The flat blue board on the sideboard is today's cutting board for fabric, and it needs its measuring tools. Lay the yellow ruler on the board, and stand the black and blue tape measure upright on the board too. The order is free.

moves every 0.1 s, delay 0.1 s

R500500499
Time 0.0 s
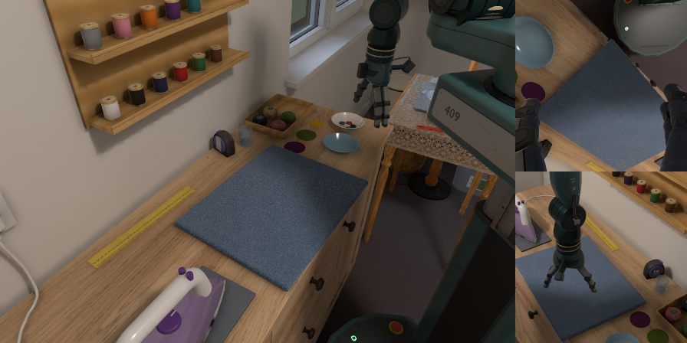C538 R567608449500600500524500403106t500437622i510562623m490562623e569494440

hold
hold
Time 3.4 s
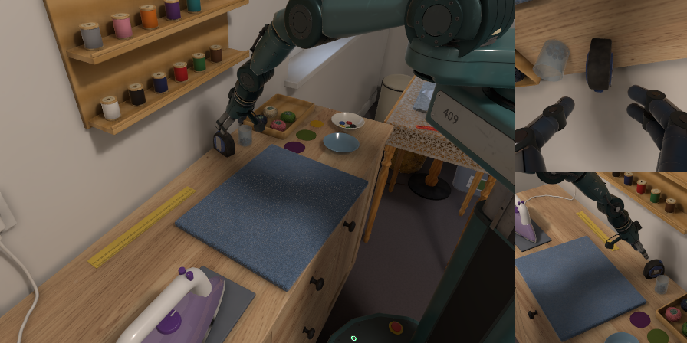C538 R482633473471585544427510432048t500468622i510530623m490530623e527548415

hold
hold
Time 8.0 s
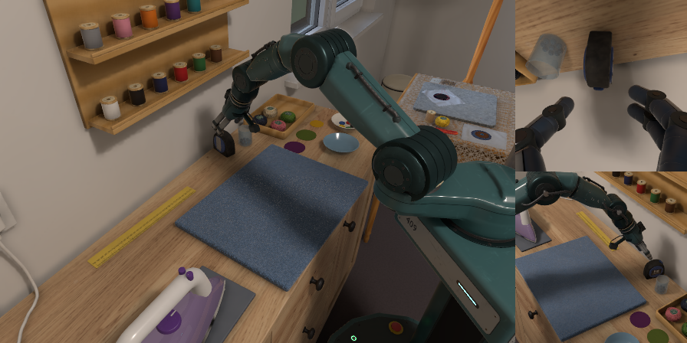C538 R480635475471584545427510433048t500468622i510531623m490531623e530563409

Re503511497
Re503512497
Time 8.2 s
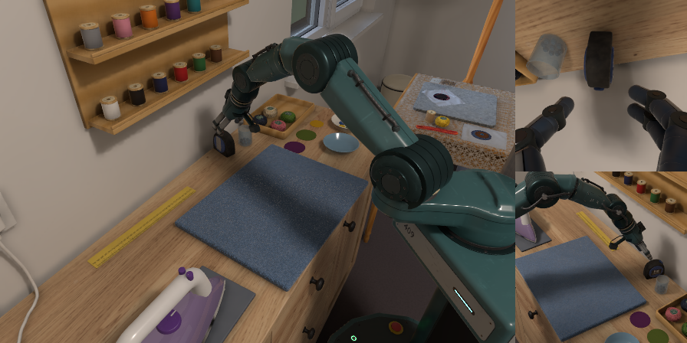C538 R480635475471584545427510433048t500468622i510531623m490531623e531565409

R501500499e503513497
Re502512497
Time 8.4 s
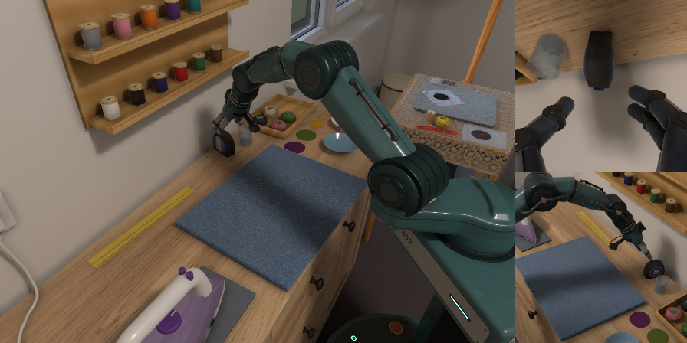C538 R480635475471584545427510433048t500468622i510531623m490531623e532568408

Re502510498
Re502509499
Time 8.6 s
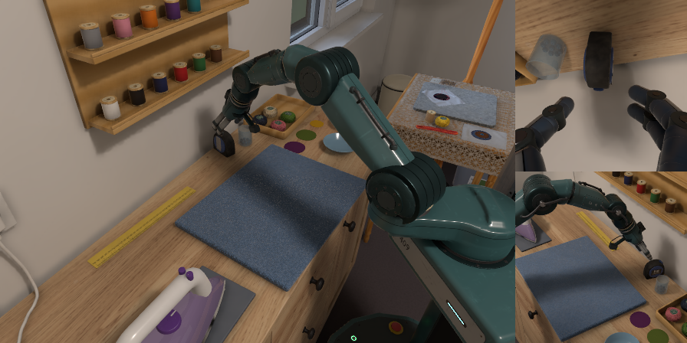C538 R480635475471584545427510433048t500468622i510531623m490531623e532569407

Re501508499
Re501507499
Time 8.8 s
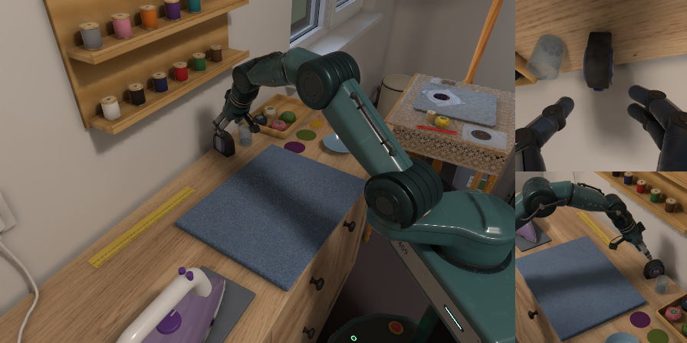C538 R480635475471584545427510433048t500468622i510531623m490531623e533572407

Re501507500
R501500500
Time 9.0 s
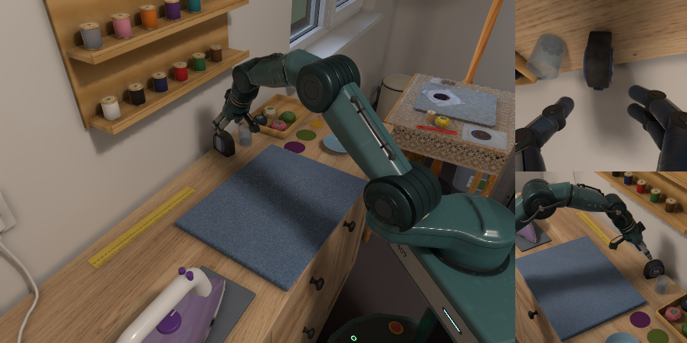C538 R480635475471584545427510433048t500468622i510531623m490531623e533572407

Re500505500
hold
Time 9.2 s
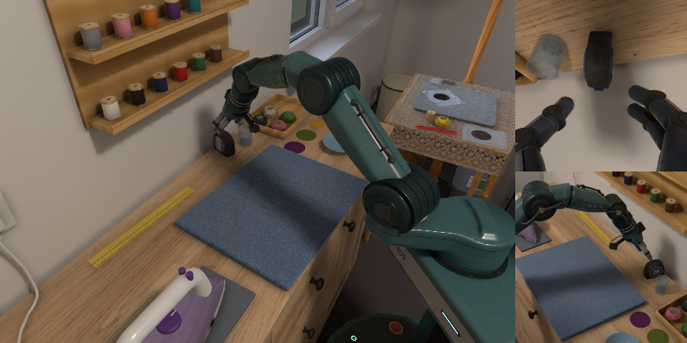C538 R480635475471584545427510433048t500468622i510531623m490531623e533574407

R501500499
hold
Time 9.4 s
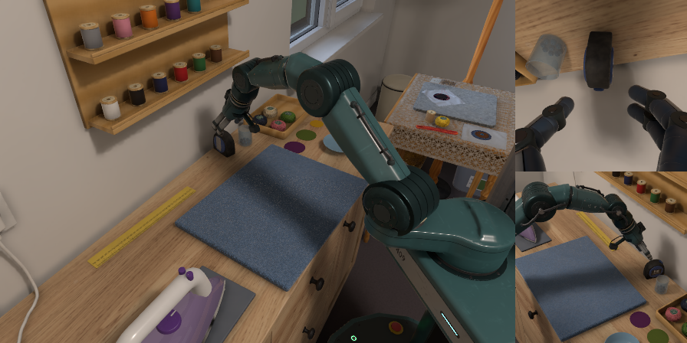C538 R480635475471584545427510433048t500468622i510531623m490531623e533575407

hold
hold
R499507504
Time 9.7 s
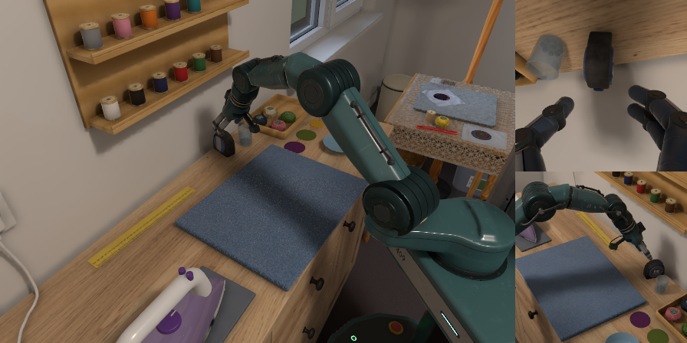C538 R480635475471584545427510433048t500468622i510531623m490531623e533574407

R496516508
R495521511500499500500
